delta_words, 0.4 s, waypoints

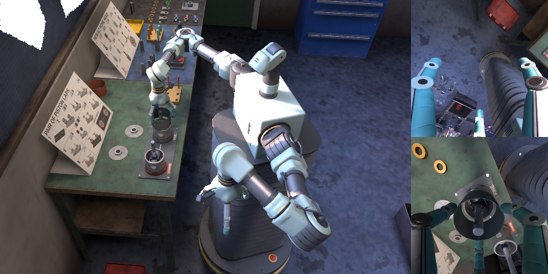R -189 1229 1280, 0 100 0, 43 0 -90, 89, tips 0 -54 147, 45 25 147, -45 25 147. L 79 1005 631, 0 100 0, -88 0 48, 142, tips 0 82 147, 71 -41 147, -71 -41 147. Base. Camera 1390, 1 73 68, 100 -2 0

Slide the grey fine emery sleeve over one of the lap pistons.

R down 43 near 1 close 15t500513499i483491498m517490498 L right 0 B500500500
